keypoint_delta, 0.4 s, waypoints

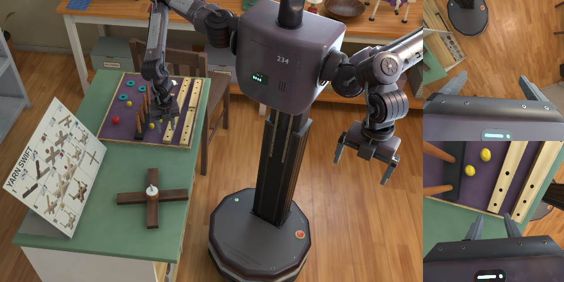R -169 1175 1196, -1 100 0, 96 0 26, 43. L 380 793 669, 0 100 0, 83 0 -56, 110. Base. Camera 2084, 1 72 69, 100 -1 0

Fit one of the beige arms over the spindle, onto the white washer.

R582521634498500525502500478 L501500500 B500500500
